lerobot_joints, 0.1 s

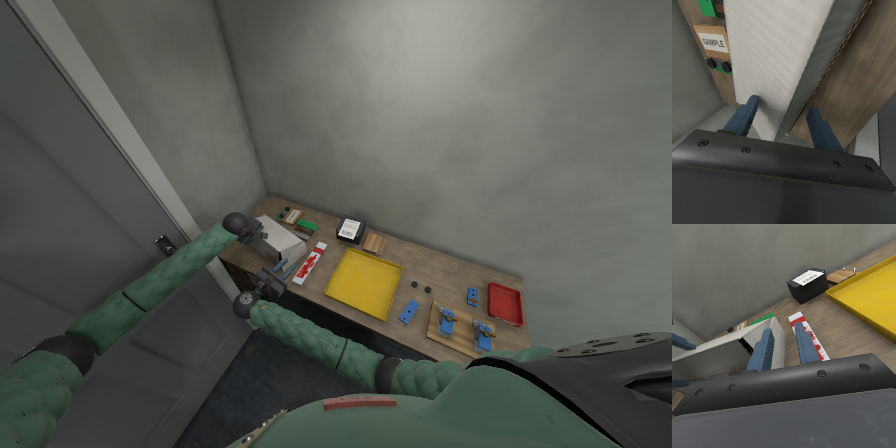R joints 12 -1 -53 89 -74 -98 -83, 658 54 117, 71 -69 -15, -71 -68 -21, 30. L joints 39 36 -57 94 -149 64 -86, 859 186 111, 52 -10 -85, -57 70 -43, 68. Torso joints 906. Base. Head -13 46. Camera 138 -12 865, 67 -16 -72, -22 -97 1
{"right_j1.pos": 11.6, "right_j2.pos": -1.1, "right_j3.pos": -52.6, "right_j4.pos": 88.7, "right_j5.pos": -73.9, "right_j6.pos": -98.3, "right_j7.pos": -82.7, "right_grip.pos": 27, "left_j1.pos": 39.3, "left_j2.pos": 36.3, "left_j3.pos": -57.0, "left_j4.pos": 93.6, "left_j5.pos": -148.5, "left_j6.pos": 64.0, "left_j7.pos": -86.2, "left_grip.pos": 62, "t1.pos": 905.5, "forward.pos": 0.0, "left.pos": 0.0, "turn_left.pos": 0.0, "pan.pos": -13.0, "tilt.pos": 46.1}

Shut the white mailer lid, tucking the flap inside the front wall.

{"right_j1.pos": 10.0, "right_j2.pos": 3.1, "right_j3.pos": -49.3, "right_j4.pos": 95.6, "right_j5.pos": -68.5, "right_j6.pos": -91.3, "right_j7.pos": -73.8, "right_grip.pos": 27, "left_j1.pos": 41.8, "left_j2.pos": 35.6, "left_j3.pos": -59.3, "left_j4.pos": 92.4, "left_j5.pos": -147.5, "left_j6.pos": 71.2, "left_j7.pos": -87.8, "left_grip.pos": 68, "t1.pos": 905.0, "forward.pos": -0.1, "left.pos": 0.0, "turn_left.pos": 0.0, "pan.pos": -13.0, "tilt.pos": 46.1}
